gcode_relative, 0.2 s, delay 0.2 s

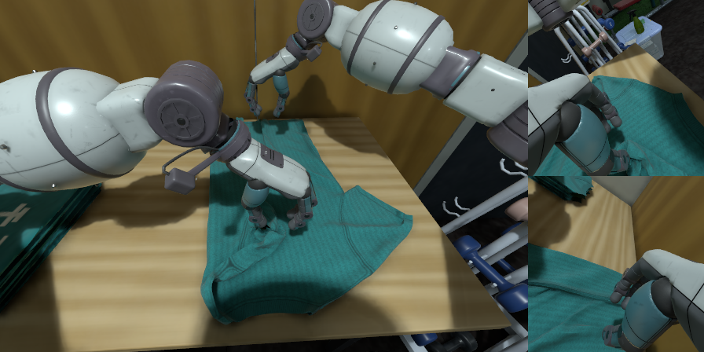R 858 -44 125, 5 -1 -100, 27 96 0, 38, tips 22 29 153, 30 87 154, 6 87 154. L 494 -42 89, 0 -1 -100, 1 100 -1, 40, tips 21 -28 153, 30 -88 155, 6 -88 154. Base. Head -3 44. Camera 261 -4 430, 72 -4 -70, -5 -100 0

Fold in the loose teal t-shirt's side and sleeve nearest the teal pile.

T1 G91 G1 X22.6 Y25.8 Z-12.4 A0.0 B0.3 C0.3 S37.6
T2 G91 G1 X-1.0 Y-3.6 Z-6.0 A0.1 B0.0 C-0.4 S39.0
